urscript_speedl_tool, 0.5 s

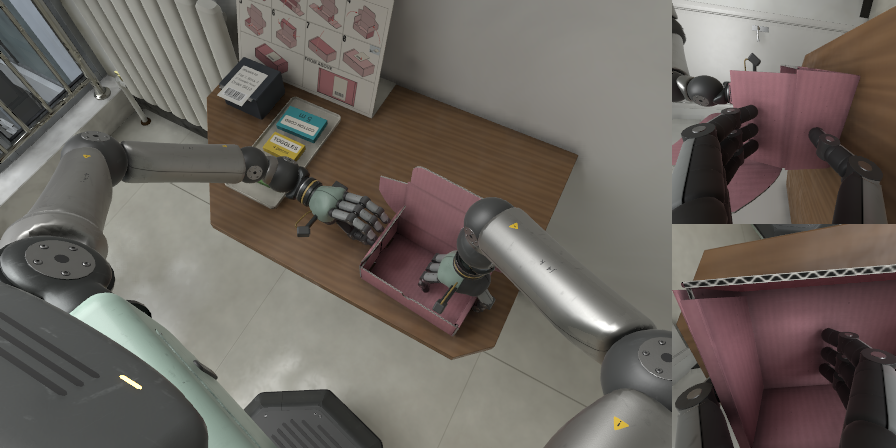R 187 894 310, -2 100 1, -82 -2 58, 85, tips 0 -52 145, 23 50 146, 0 51 146, -23 50 146. L 29 834 415, 81 10 -58, -9 99 5, 58, tips 0 38 145, 23 -38 147, 0 -38 147, -23 -38 147. Base. Camera 913, -5 88 47, 100 6 0

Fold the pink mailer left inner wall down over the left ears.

speedl(in_tool([0.000, 0.000, 0.000, 0.00, 0.00, 0.00]), a=5) # right
rq_move(90) # right
set_thumb([0.000, 0.002, 0.000]) # right
set_index([0.000, 0.000, 0.000]) # right
set_middle([0.000, 0.000, 0.000]) # right
set_ring([0.000, 0.000, 0.000]) # right
speedl(in_tool([0.000, 0.003, 0.006, -0.16, 0.00, 0.00]), a=5) # left
rq_move(152) # left
set_thumb([0.000, -0.011, 0.002]) # left
set_index([0.000, 0.011, 0.000]) # left
set_middle([0.000, 0.010, 0.000]) # left
set_ring([0.000, 0.010, 0.001]) # left
set_base([0.000, 0.000, 0.000])
